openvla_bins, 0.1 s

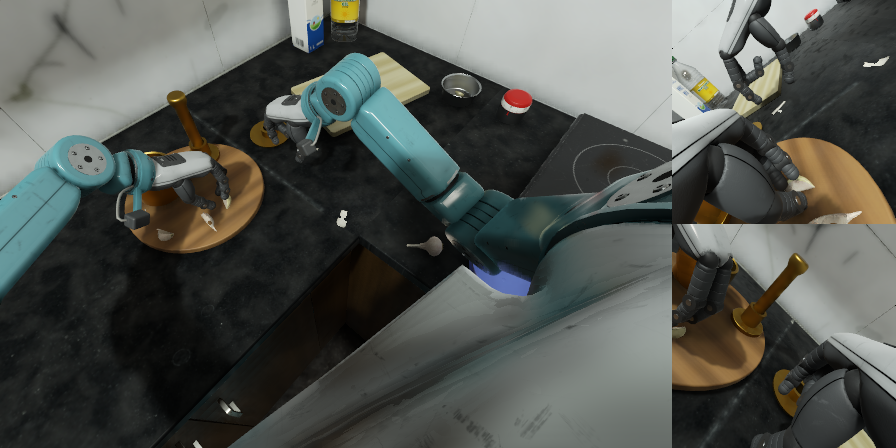R -94 -148 634, -11 46 88, -77 -60 22, 30, tips 15 16 125, 15 78 126, 6 44 74. L -223 -48 612, 17 47 87, -61 74 -28, 12, tips 15 -33 124, 21 -61 125, 4 -60 125. Base. Head -37 57. Camera 532, 0 -54 -84

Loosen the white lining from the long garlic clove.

128 128 128 128 128 128 80 128 128 128 128 128 128 128 128 128 128 127 128 128 128 128 32 128 128 128 128 128 128 128 128 128 128 128 128 128 128
